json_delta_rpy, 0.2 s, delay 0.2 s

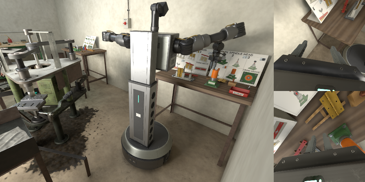R 505 -431 927, 0 1 -100, -60 -80 0, 24. L 473 309 1006, 47 -61 -63, -88 -31 -36, 80. Base. Camera -1023 -542 1330, 75 49 -44, 55 -83 0

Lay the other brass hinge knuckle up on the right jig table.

{"right": {"position": {"x": 13.9, "y": -38.6, "z": -13.9}, "rotation": {"roll": 0.0, "pitch": 0.0, "yaw": 8.4}}}
